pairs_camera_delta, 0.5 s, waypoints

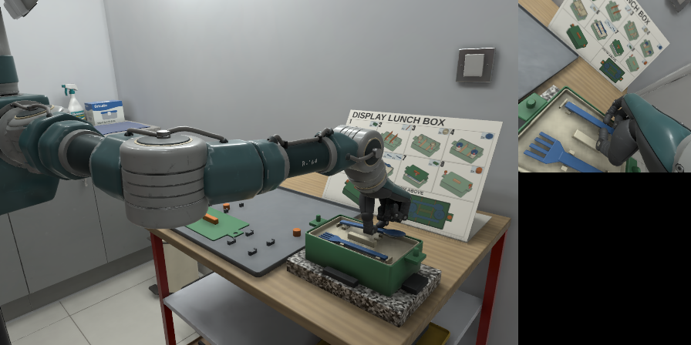R 237 121 730, 8 96 26, 73 -23 65, 2, tips 18 34 106, 19 57 108, 7 44 65, -10 42 58, -22 41 52. Base. Camera 434, -4 -95 -30

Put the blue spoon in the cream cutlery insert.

position x=+0 y=+7 z=+2 rotation rx=+0.0 ry=-0.1 rz=+0.1 grip=-2 thumb thumb_x=+1 thumb_y=+3 thumb_z=-1 index index_x=+0 index_y=-3 index_z=-2 ring ring_x=+0 ring_y=+0 ring_z=+0 little little_x=+1 little_y=-1 little_z=+1 | base forward=-1 left=-1 turn_left=+0.0
